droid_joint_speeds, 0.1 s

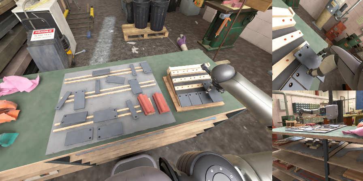R joints 97 104 89 118 -127 -100 106, 346 -499 906, 13 -2 -99, -9 -100 0, 36, tips 12 6 105, 12 70 105, 5 38 53, -8 36 47. Torso joints 683. Base. Head -14 53. Camera 123 -21 1348, 59 -15 -80, -25 -97 0

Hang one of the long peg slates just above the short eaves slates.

[0.00, 0.00, 0.00, 0.00, 0.00, 0.00, 0.00, 0.74, 0.000, 0.000, 0.000, 0.000, 0.000, 0.000, 0.000, 0.000, 0.000, 0.000, 0.000, 0.000, 0.000, 0.000, 0.000, 0.00, 0.00, 0.00]
